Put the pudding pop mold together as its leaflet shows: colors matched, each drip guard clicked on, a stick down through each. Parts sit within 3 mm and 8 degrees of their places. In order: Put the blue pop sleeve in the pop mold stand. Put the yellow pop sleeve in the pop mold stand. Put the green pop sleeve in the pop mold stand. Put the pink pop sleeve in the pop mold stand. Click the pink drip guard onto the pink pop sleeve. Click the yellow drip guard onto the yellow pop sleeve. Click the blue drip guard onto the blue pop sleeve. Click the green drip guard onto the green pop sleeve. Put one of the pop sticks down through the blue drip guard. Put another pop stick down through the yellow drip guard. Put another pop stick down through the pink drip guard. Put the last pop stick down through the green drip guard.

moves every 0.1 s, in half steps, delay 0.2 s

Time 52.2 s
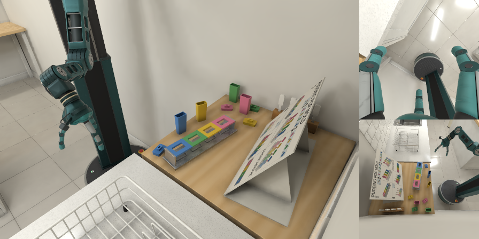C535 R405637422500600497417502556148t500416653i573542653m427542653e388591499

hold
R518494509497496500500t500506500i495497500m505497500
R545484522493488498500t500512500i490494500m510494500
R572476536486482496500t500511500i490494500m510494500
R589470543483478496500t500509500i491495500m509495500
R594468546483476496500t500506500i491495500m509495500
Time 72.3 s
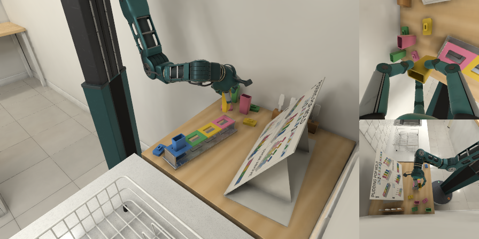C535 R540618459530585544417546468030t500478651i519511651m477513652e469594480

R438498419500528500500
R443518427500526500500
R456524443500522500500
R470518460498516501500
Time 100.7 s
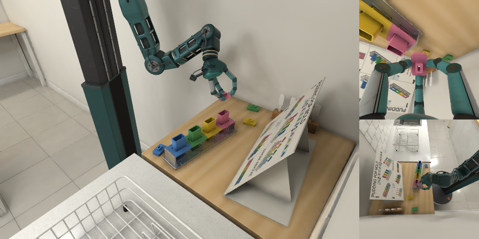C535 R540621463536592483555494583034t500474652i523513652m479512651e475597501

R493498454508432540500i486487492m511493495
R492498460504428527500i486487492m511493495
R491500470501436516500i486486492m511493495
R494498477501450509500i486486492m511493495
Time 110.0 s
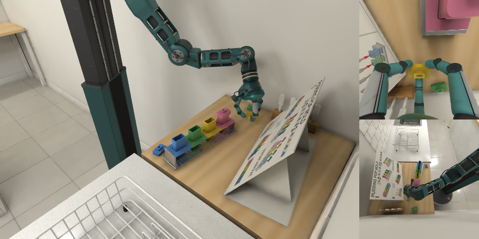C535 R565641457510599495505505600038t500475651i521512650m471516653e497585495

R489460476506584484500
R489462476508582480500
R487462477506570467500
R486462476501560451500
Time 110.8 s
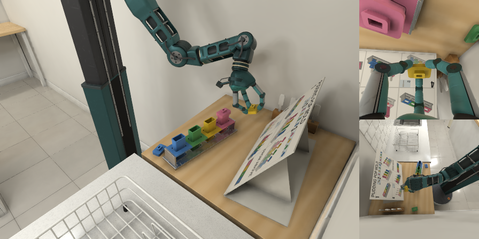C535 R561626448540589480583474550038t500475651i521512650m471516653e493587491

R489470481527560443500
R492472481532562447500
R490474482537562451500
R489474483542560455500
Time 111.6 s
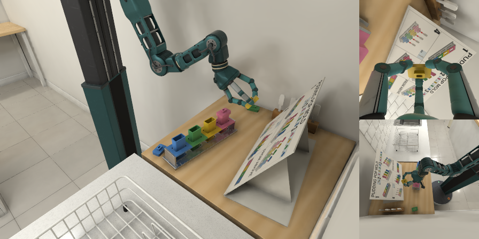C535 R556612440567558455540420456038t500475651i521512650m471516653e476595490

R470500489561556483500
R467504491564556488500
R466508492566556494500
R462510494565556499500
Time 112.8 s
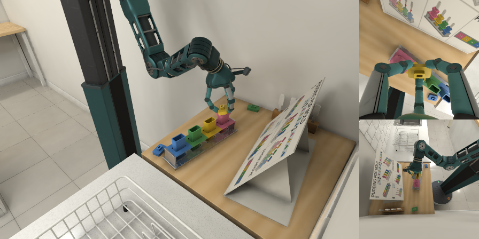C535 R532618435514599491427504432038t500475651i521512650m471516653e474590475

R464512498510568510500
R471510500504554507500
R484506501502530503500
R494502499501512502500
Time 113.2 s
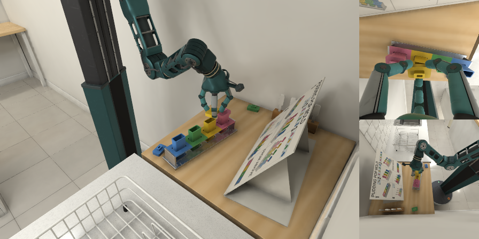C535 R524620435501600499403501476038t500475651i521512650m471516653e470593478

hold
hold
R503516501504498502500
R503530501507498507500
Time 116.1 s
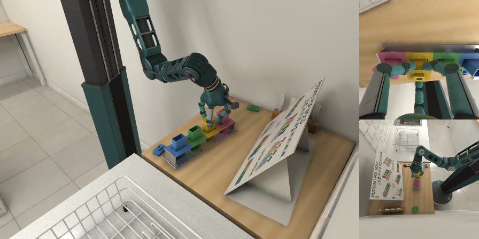C535 R523631435496600505401497484032t500481648i516509648m469518653e470593479

Rt500483502i518510503m494503500
Rt500494500i507504501m497502500
Rt500501500i501501500
R500496500i497498500m503498500
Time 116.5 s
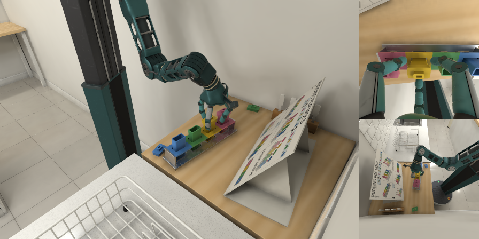C535 R523630435496600505401497484066t500457653i536521653m465520653e470593479

R492470498t500505500i495497500m504498500
R477442494499502498500t500505500i495497500
R445438487498504497500t500506499i492496498m507496498
R415454478496506498500t500502500i498499500m501499500
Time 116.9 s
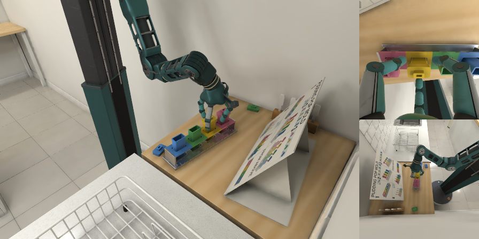C535 R522627434497600505401497484060t500461652i533519653m468519653e470593478

R395474474496506498500
R387488473496506498500
R388504474495508496500
R391518475494510495500
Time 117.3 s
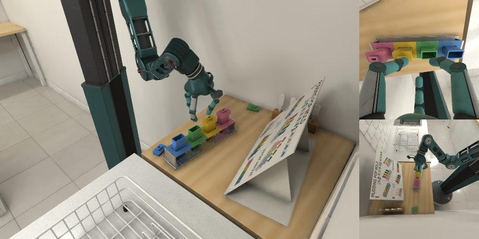C535 R505618430499600502401500488053t500464652i530517653m470517652e461595478

R402540477496508498500
R415562478
R433580483499502503500
R445586487498504501500
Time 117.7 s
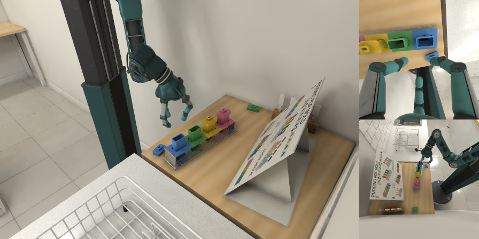C535 R483623425503600499400503494054t500464652i530518653m470518652e452598482

R459572489
R471552493497504499500
R485528496
hold
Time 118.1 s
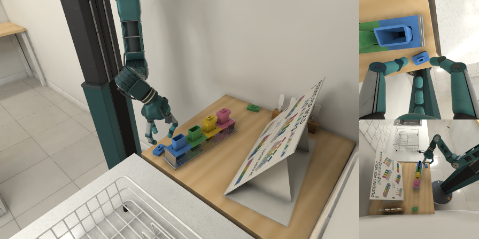C535 R473639422503600498400502496054t500464652i530518653m470518652e449599486

hold
R501500502
R501504502
R501520502
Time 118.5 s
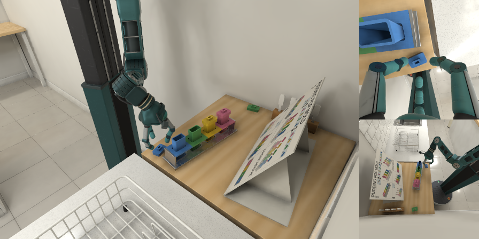C535 R471641422503600497400503497054t500464652i530518653m470518652e449599487

R501538502
R500544500498500501500
R500540500
R500530500
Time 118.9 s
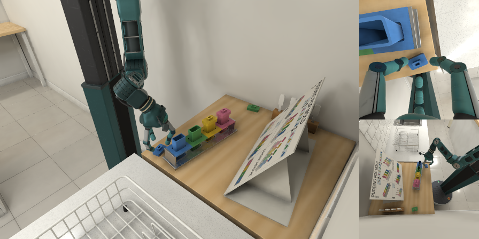C535 R471647422503600497400503497054t500464652i530518653m470518652e449599488

R500522500
hold
hold
hold
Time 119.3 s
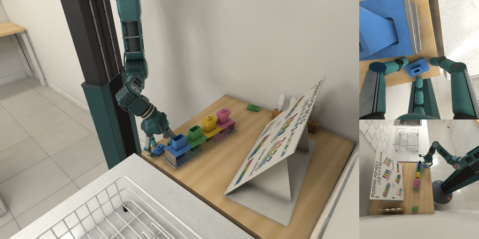C535 R471652422502600497400502497054t500464652i530518653m470518652e449600489

Rt500505500i495497500m505497500
Rt500511500i490494500m510494500
Rt500512500i489494500m510494500
Rt500501499i497499499m502499499
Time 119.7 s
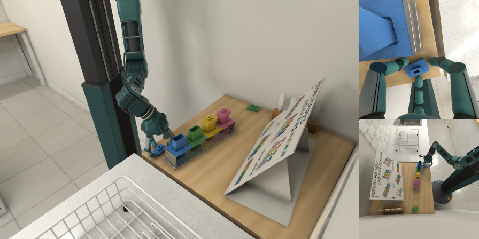C535 R471652422502600497400502497045t500469652i526515653m474515653e449600489

Rt500504498i493496497m507496497
Rt500510495i486492493m514492493
Rt500514495i483490492m518490492
Ri485491493
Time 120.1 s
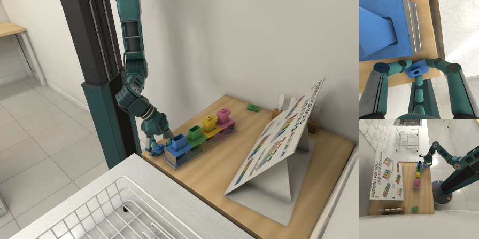C535 R471652422502600497400502497037t500472652i522513652m477513652e449600489

hold
Ri487492493m516490492
Rm516490492
Rm516490492
Ri491495496m516490492
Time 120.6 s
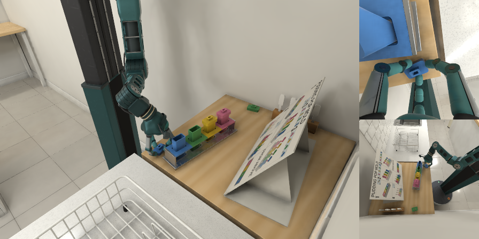C535 R471652422502600497400502497033t500474652i519511651m478513652e449600489

R500484500500502500500m516489492
R500452500500506500500t500513495m516489492
R500418500500512500500m516489492
R500394500500518500500m516488492
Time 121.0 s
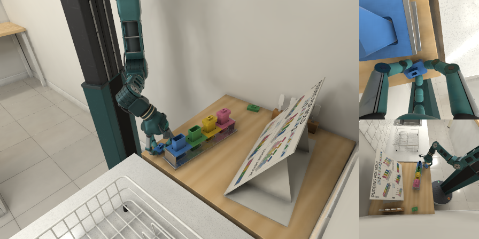C535 R471650422502600497400502498032t500474652i518510650m478513652e449600489

R509386496500524500500m516488492
R525392488502524499500m515488492
R549418476503524501500m515488492
R575456461501522502500m515487492
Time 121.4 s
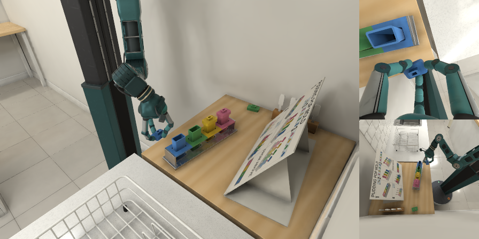C535 R472629421502600496401502512032t500474652i518510650m478513652e450598484

R583486458500520500500i492495497m515487492
R570498464500516500500m515487492
R543500478499510498500m515486492
R518500490m515486492
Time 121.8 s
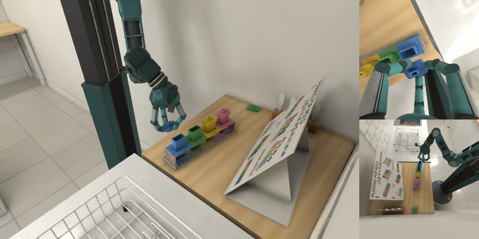C535 R487620414501600497404502526032t500474652i518511650m478513652e456595476

Rm515486492
R498500501m515486491
Rt499509496i498498499m510489494
R499508498502502499500m510489494
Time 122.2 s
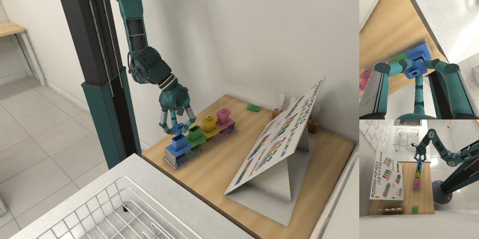C535 R490620412501600496404502529032t500474652i518511651m478513652e457595475

R496522493506506498500i498499499m510488494
R493530493507506500500m510488494
R494528495506504498500m510488494
R496520498m510488494
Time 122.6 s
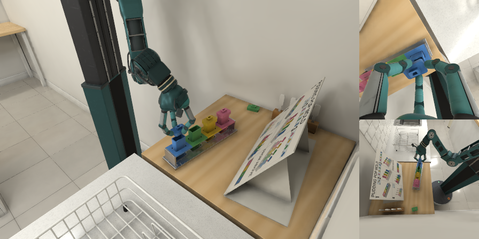C535 R490623411502600499405502532033t500474651i519511651m477513651e457594475

R498516501502502499500m510488494
R501514502i498498499m510488494
R501514502m510488494
R500510500m510488494
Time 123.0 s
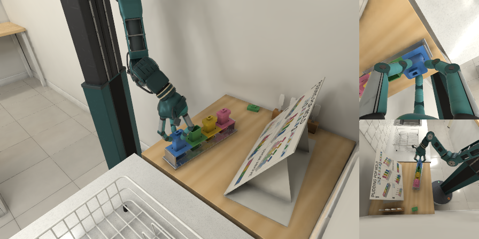C535 R489627411503600501406502533033t500474651i519511651m478513651e456595476

R500504500t499510496m510488494
Rm510488494
Rm510488494
Rm510488494
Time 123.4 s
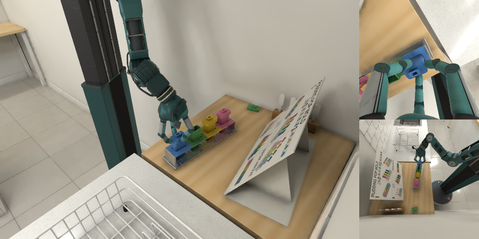C535 R489629411503600501406502533033t500474651i520511651m477513651e456595476

R500504500t499514495i492495497m515484491
R500512500t499516493i489493495m517483489
R500516500t499516493i489493495m518483489
R498518501t499517493i489493495m519482488
R499522503t499519491i487492493m522480486
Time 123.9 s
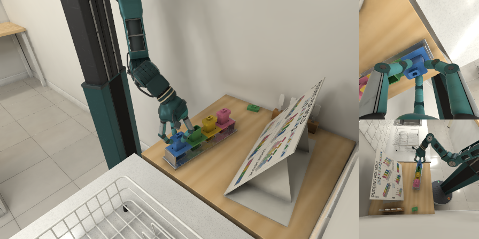C535 R489630411503600500406503533031t500474651i518510651m478513651e456595477

R501524502501500502500t499522490i484490492m524479484
Rt499523489i484490492m525478483
R501522502t500520491i478487486m526485485
hold
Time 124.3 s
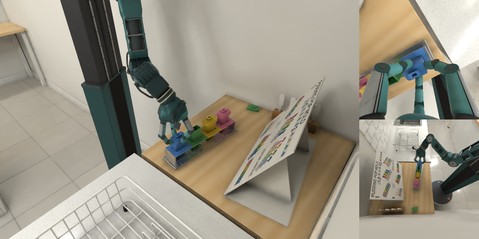C535 R489631411503600500406503533030t500475651i517510650m478513650e456595477

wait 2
R499506503
R499494503t500516493i484491491m520488490
R501494502t500505498i494497497m507496497
Rt500499500i501500500m500500499
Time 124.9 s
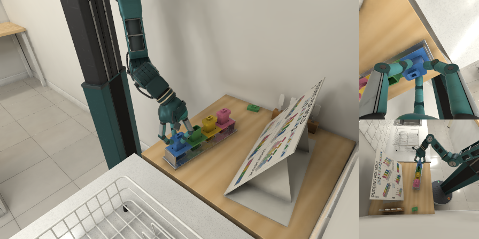C535 R489631411503600500406503533030t500474651i516509649m478513651e456595477

Rt500499500i501501500m500500499
Rt500499500i501501500m499500500
R500498500t500498500i502501500m499500500
Rt500495500i507504501m496502500
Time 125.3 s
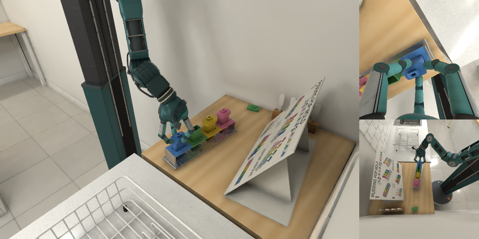C535 R489630411502600501406502533034t500472651i518510649m476514651e456595477

Rt500493501i510506502m494503501
Rt500495501i509505502m495503501
Ri506504502
R501496502499498498500t500502500i500500501m501499501
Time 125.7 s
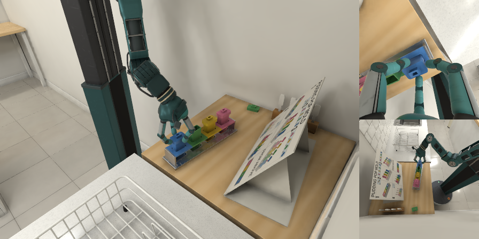C535 R489630411502600501406502533047t500466652i525515651m472516651e456595477

R502474503496486493500t500508500i493496501m507496501
R506454508492470488500t500511500i491495500m509495500
R517452518485448481500t500511500i490494500m511494500
R526464528479432476500t500512500i490494500m511494500
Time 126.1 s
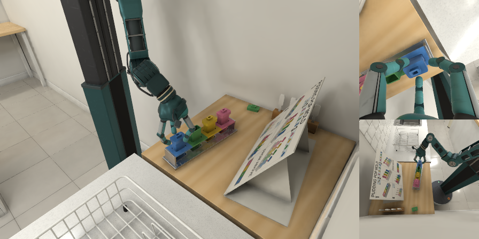C535 R490626412505600499404506527043t500470652i525514652m474515653e455595476

R532474536473426475500t500502499i497499499m503499499
R536478539470426477500t500509496i488493494m512493494
R539482539465428480500t500503500i497498500m504498500
R541482540459430479500t500505499i494496498m507496498
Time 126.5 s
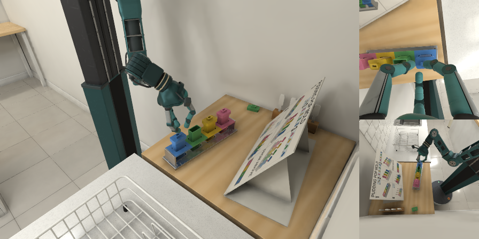C535 R496619417524596489405521479021t500480652i516509652m483510652e454596478

R543484541450436480500t500510495i487492492m513492492
R543486546442444479500t500500502i502501502m499501502
R544488547438448484500t500501500i498499499m503499499
R544490547436448488500t500494503i506504504m494503504
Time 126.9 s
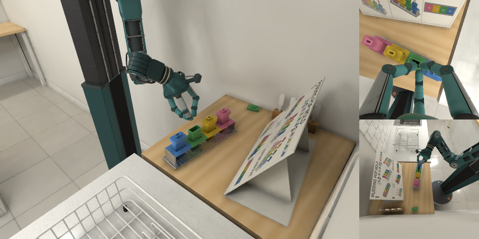C535 R505615425545586475430517431000t500490648i506504648m493504648e453599487

R546492546433448494500t500498502
R545496542432450500500t500498502
R544498540431452506500
R541500540432452510500
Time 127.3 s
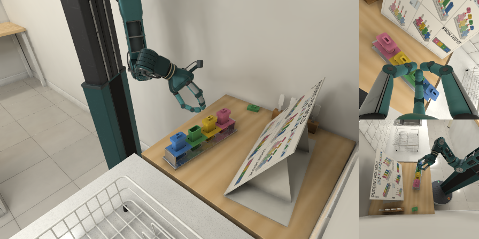C535 R515613434563566459460483410011t500485652i512507652m488507652e452601498

R539500539431452513500
R540500538434452516500
R539500536433452519500
R538502535435452522500
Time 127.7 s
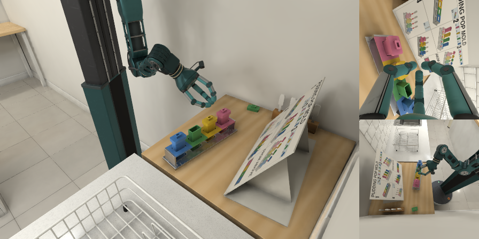C535 R523612442573550454493438422013t500485653i513507652m487507652e449602506

R538502535438452526500
R538500535438452530500
R540498533439450532500
R541498535443448534500
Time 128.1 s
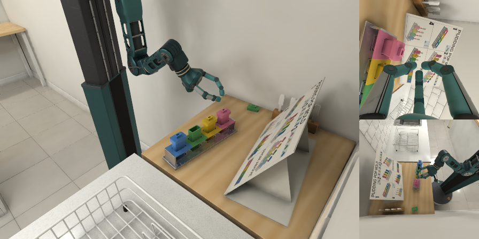C535 R532612449581543460527412460013t500485653i513507652m487507652e449602508

R542498537447448539500
R542500537450448541500
R547500538453446544500
R549500540457444546500
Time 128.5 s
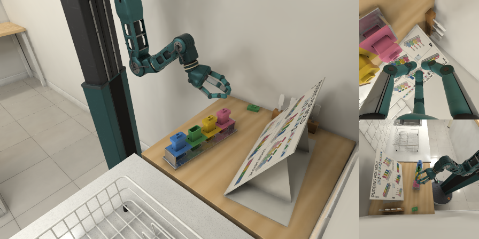C535 R540612457582550471555417511013t500485653i513507652m487507652e455602505

R551504543462442547500
R552510544467440547500
R551518543463438537500
R547524541458434524500
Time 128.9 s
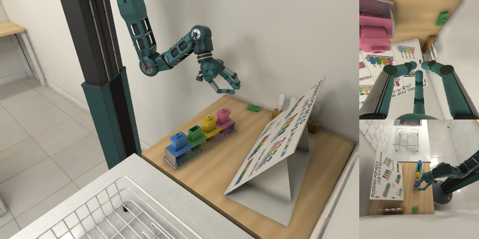C535 R550613466571569486563447557013t500485653i513507652m487507652e469599502

R540532538457430512500
R537534537458426509500
R535538534458426506500
R539540532460426505500
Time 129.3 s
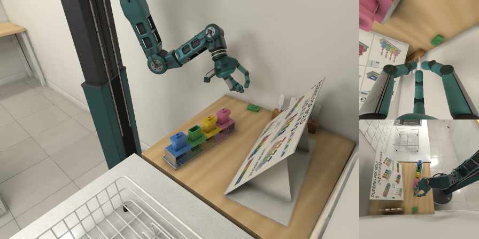C535 R559619474563578496533478592013t500485653i513507652m487507652e470599505

R539544532462424501500
R538542535464424500500
R534540532466426496500
R533536531468430495500
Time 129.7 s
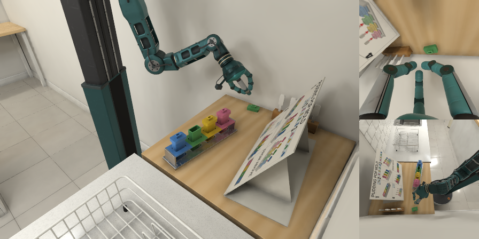C535 R567627482559581506481506598013t500485653i513507652m487507652e467600506

R529530524475440495500
R522522519482454495500
R513512508491474494500
hold
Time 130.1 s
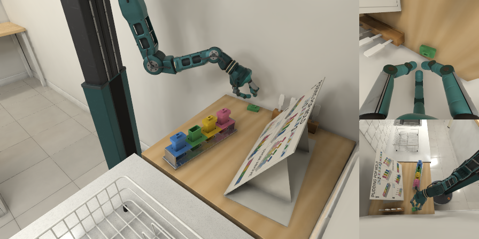C535 R573634487555582514443524579013t500485653i513507652m487507652e467600505

R500500500
hold
R501504502
R513520505501500502500
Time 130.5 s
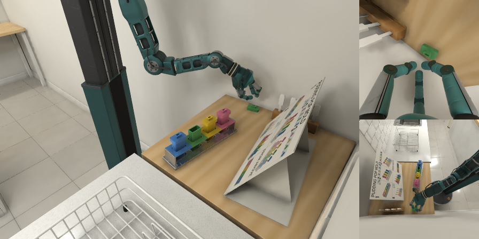C535 R575635488555582517435529570013t500485653i513507652m487507652e467600505

R528536510
R528544510
R520544508
R509534503
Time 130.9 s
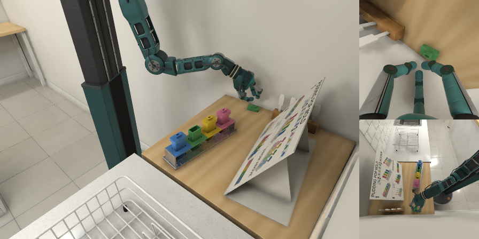C535 R578640490554582517435528570013t500485653i513507652m487507652e471598505

R502524499
R498512487
R498506472
R499504460i503502502
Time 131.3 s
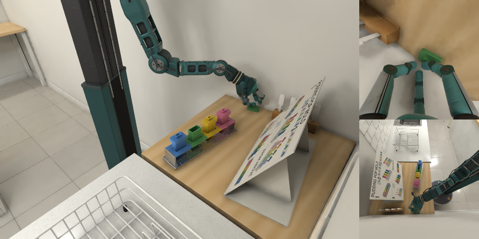C535 R580647490555582518435528570011t500485653i511506651m487507652e473598504

R500504457
R498502458i505503503
R498502465
R498502479i506504503
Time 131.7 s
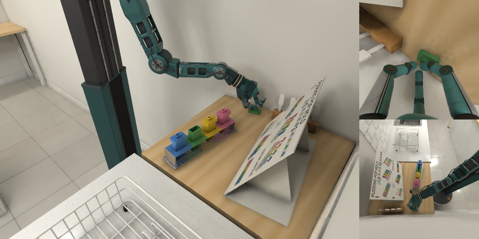C535 R580647484555582518435528571010t500485653i509505650m487507652e473598502

Ri507504503
Ri507504504
Ri508504504
R498500501
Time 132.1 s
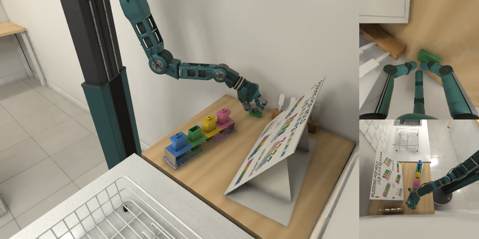C535 R580647479555582517435528571011t500485653i510506651m487507652e474597501

R498484501498502504500i508505503
R500468500498504511500t500498500i510506503m498501500
R503464501497510524500t500492500i511507501m493504500
R502474499494518541500t500487500i509505498m488507500
